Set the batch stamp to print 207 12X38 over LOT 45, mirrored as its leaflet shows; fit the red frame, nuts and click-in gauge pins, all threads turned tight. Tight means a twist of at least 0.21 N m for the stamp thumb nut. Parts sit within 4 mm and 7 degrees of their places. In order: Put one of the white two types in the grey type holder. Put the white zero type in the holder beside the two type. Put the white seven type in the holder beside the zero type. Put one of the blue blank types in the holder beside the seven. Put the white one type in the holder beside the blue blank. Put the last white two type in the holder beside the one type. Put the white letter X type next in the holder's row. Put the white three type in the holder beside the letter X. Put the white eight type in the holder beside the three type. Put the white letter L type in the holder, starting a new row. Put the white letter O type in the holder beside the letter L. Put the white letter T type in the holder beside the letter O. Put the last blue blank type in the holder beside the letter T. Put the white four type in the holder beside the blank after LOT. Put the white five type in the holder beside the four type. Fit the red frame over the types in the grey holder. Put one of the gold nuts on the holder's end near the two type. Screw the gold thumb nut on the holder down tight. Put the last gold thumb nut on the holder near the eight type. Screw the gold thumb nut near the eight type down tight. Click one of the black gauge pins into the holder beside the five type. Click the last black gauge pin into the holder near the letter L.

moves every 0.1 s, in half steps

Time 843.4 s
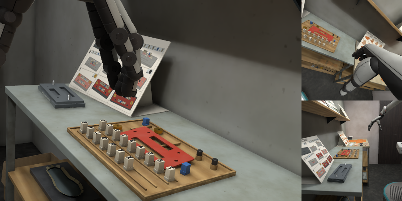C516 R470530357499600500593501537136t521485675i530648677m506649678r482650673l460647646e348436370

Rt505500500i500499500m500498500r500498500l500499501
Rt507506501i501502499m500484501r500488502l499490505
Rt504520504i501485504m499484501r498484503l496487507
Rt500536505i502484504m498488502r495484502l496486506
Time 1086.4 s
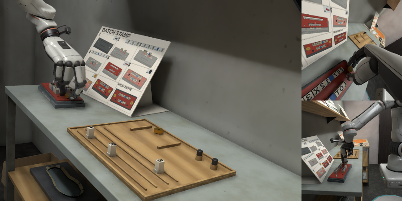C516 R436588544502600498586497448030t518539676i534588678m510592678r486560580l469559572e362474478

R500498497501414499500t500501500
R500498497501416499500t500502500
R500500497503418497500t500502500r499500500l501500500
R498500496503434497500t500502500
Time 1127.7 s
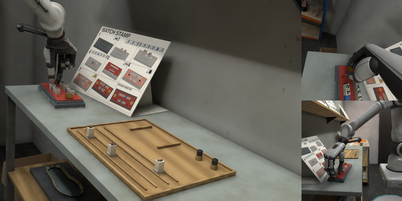C516 R412588587500600503501497600019t522545678i535587679m509585678r486557593l470555585e364474479

Rt500507498i499494498m500497499l501501499
Rt501520493i497488496m500491496r500501497l501501497
Rt503532488i496483493m499486493r500500496l501501496
Rr500500496l501501496
Rt504533487i497481493m499486493r500500496l501501496
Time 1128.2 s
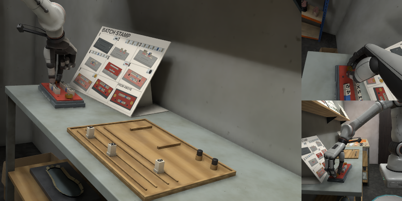C516 R412589587500600503501497600016t521547676i534586679m508583677r486557590l470556581e364474479

R501500499t505534487m500486493r500500496l500501497
Rr499501496l500500497
R501500499500504500500r499501496l500501497
R500500497500518500500r500501496l500501497
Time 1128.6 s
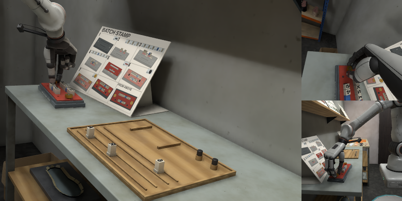C516 R412589587500600503502497600016t521547676i535586679m509583677r486558584l470557576e364474479

R500500497500532500500
R499500499500538500500t505532487r500501497l500501497
R499500499501534499500t507529489i496484494m499487494r499501497
R501500499500528497500t509532488i495483494m499484493r499502498
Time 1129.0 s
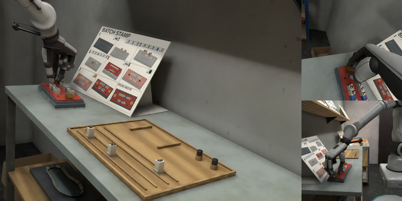C516 R412589587500600503526497596015t517548676i535584678m509584677r486559580l469559573e361474475

R501500499499526499500
R501500499500524500500t511533487i496482493r500502499
R499500499500524500500t512532488
R499500499500526500500
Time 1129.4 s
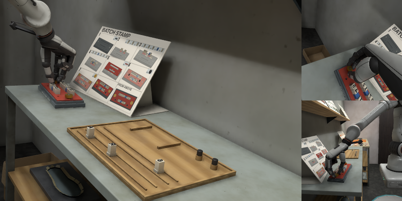C516 R412589587501600502543497590013t515549675i535584678m509582677r486561579l469559572e360474474

R500500500500526500500
R501500499500526500500t516531489i495483494m499487494
R501500499499526499500
R501500499499528499500t518530489i495484494
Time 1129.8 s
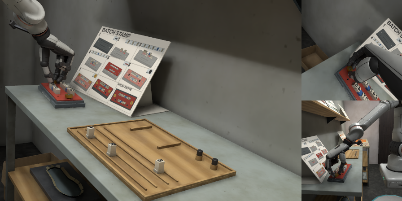C516 R412589587501600502559497581014t514548675i535584678m509583677r486561579l469559572e359474474

R501500499500536500500
R501500499500544500500t520529489m499488494
R503500497499550499500
R504500498499556499500
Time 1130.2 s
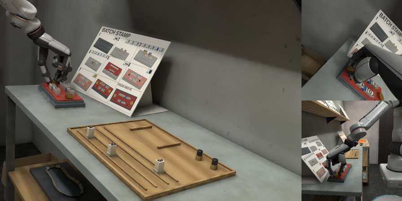C516 R411589588502600502580497561015t517548676i535583678m508585678r486561579l469559572e359474476

R506500497499548499500t517532487m500483492
R501500499500526500500t517535486i496482493
Rt517535486i496480492m500491496
hold
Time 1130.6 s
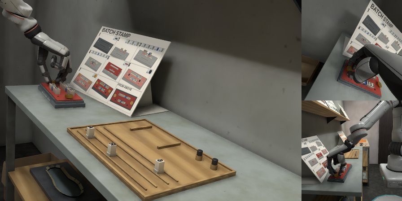C516 R412589587503600502590497542013t518548676i534585678m508579675r486561579l469559572e360474480

hold
Rt509518495i497490497m500495498
Rt500499500i499500500m501500500
Ri500501500m500501500
R501500501500502500500t501499500i500502500m500501500
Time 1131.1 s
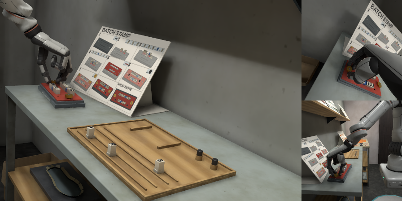C516 R412589587503600501591497542017t516545676i534586678m509580676r486561579l469559572e360474480

R499500501t501499500i500502500m500502500
Rt501498500i500503500m500503500
Rt504495500i500505500m500509501r500498505l501498504
Rt505495501m500511502l500498504
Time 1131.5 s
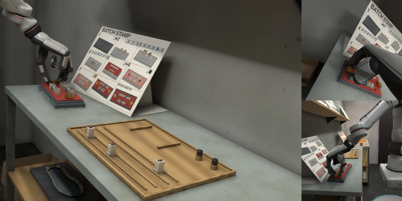C516 R412589587503600501591497542026t518542676i534591678m508587676r486559582l469558575e360474480

Rt506496501m501510502r500496506l501498508
Rt505498501m500503501r500498507l501498506
Rm500499500r500499506l500500504
Rm500498500r500501505l500500502
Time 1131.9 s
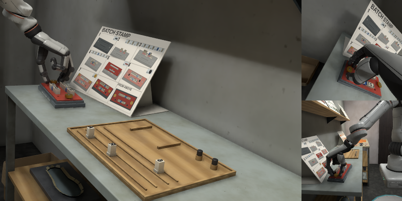C516 R412588587503600501591497542030t521540677i534592678m509592678r486557590l469556581e360474480

Rr500500503l501500503
Rt504499500r500500503l501500502
Rl501500502
R499500499500488500500
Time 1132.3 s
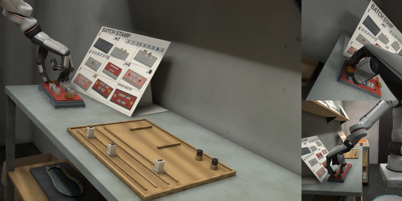C516 R412589588503600501590497543030t523540676i534592678m509592678r486557594l470556584e360474480

R499496499500464500500l500499501
R500494497500454500500
R501494496500460500500t498500500
R501496496501468501500t497501500
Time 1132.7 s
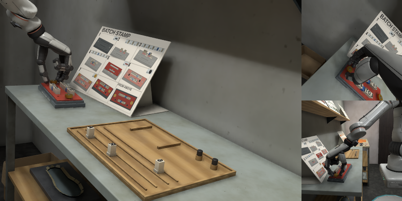C516 R411588587502600501573498568031t524540676i534592678m509592678r486557594l470555585e359474476

R501498496503472500500
R501498499503472500500
R501498499501472501500t499501500
R503498497500472500500
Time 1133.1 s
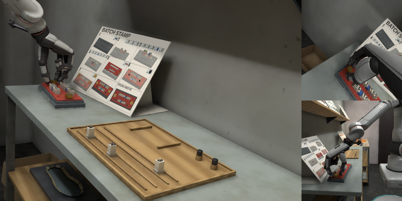C516 R411588587502600502557497582030t521541676i534592678m509592678r486557594l470555585e359474474

R500498497500474500500
R500498497501474501500
R501498499501476501500
R501498499501476501500
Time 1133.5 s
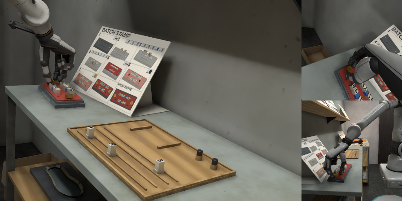C516 R411588587502600502540497591029t521541676i534592678m509592678r486557594l470555585e359474474

R501498499501476501500
R501498499501474501500
R501498499500476500500
R500498497500474500500
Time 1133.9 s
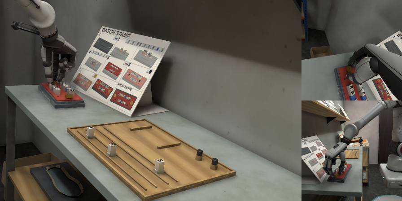C516 R412588587501600502522497597029t521541676i534592678m509592678r486557594l470555585e361474475

R500500497500468500500
R501500499501460501500
R501498499501456501500
R501500499501462501500
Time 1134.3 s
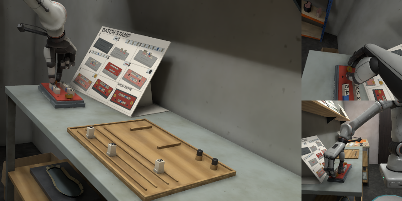C516 R412588587501600503496497600029t521541676i534592678m509592678r486557594l470555585e364475479

R501504499500474503500
R501504499499486501500
hold
hold
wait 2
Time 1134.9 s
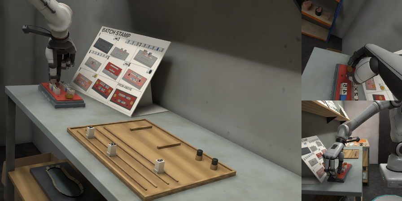C516 R412589587500600503484497599029t521542676i534592678m509592678r486557594l470555585e367475482

R500500497
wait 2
R501500496t500503500i499494499m500497500
Rt500508500i499489499m500491500
Rt500502500i499498500m500499500
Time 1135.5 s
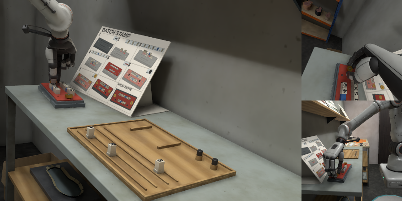C516 R412589587500600503484497599020t521546677i534587679m509586678r486557594l470555585e367475482

Rt501511497i499495498m500497498r500501497l501501497
Rt503523491i498489495m499492495r500500496l501501496
R501500499t504531488i498483494m499487494r500500496
Rr500500496l501501496
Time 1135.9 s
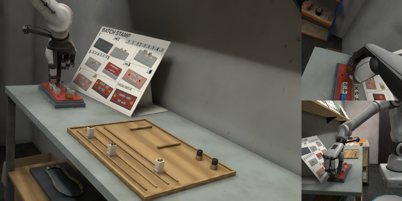C516 R412589587500600503483497599016t521549675i534587677m508585676r486557590l470556581e367475482

Rt503530489i497482494m500488495r500500496
Rr500500496l501501497
Rr500501496l500501497
R501498499500504500500r499501496l500500497
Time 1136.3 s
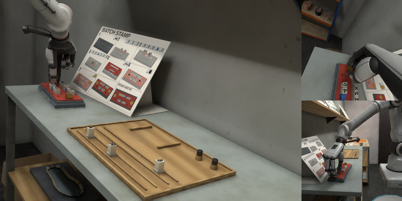C516 R412589587499600503484497599015t521549675i535586677m509584676r486558584l470558576e367475482

R501498499500522500500r499501496l500501497
R500498500500540500500t503528490i496484495m499490496r499501496l500501497
R499500499501546499500t505529489
R501500499501544499500t506523492i497488496m499492497r500502498l500501498
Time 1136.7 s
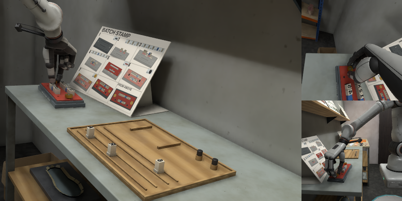C516 R411589587500600503512497599016t516549675i534586678m509586676r486559580l469559573e363474478

R501500499501540499500t509526491i497486495m500489496
R501500499500532497500t511529489i497485494m500487494r500502499
R501500499499526499500t511525491i497486495m500489495r499502499
R499500499500526500500t512529489i497484494m499488494
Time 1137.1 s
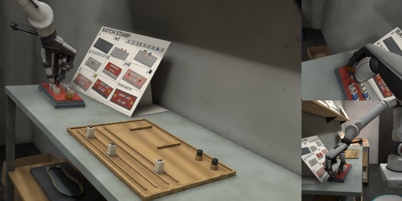C516 R412589587501600502534498594014t516549675i534586677m509584676r486561579l469560572e360474475

R499498499500526500500t513530488m499488494
R499498499501526499500i496483494m499489495
R500498500501526499500t515530489
R500498500500524500500
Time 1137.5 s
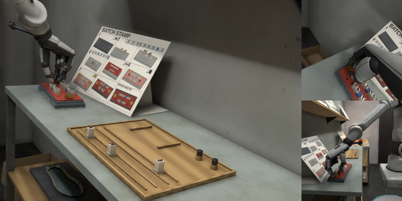C516 R412589587501600503551497586012t513550674i535585677m508583675r485561579l469560572e359474473

R500498500499524499500
R500498500499530499500t519530489
R500498500500536500500
R500498500500538500500t522530489i496483494
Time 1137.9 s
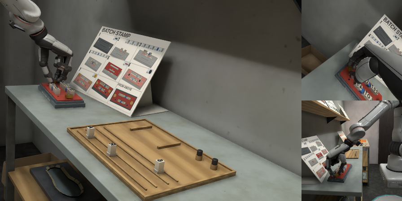C516 R411589587502600503568497573012t511551674i535585677m508583675r485561579l469560572e359474474

R500498500499544499500
R500500500499552499500t524530488i495482493
R500498500500556500500
R497498503500554500500t512528489i497484494
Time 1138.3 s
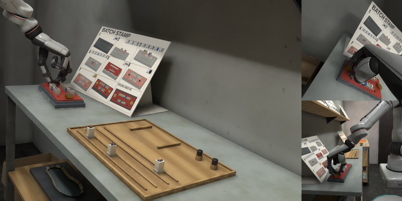C516 R412589586503600502590497543008t513552674i533587678m508575672r485561579l469560572e360474478

R496498507499534499500m500498500
hold
Rt515525491i496484494m500498499
Rt516528491i496481494m500494499
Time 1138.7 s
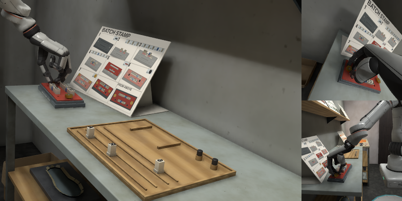C516 R412589586504600501594496534006t510554673i535586678m508576672r485561579l469560572e360475482

Rt513523493i497484495m500495499
Rt505509498i499494499m500498500
Rt500499499i500501499m500501499
Rt500499499i499502499m500502499
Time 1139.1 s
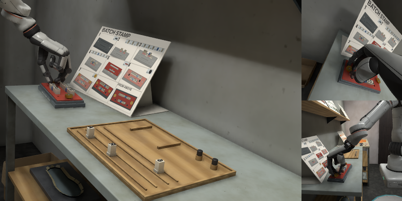C516 R412589587504600501594496534008t508552673i535586678m508577673r485561579l469560572e360475482

Rt501499500i500502500m500503500
Rt502498500i500502500m500503501
Rt502496500i500504500m500505501
Ri500502500m501505501
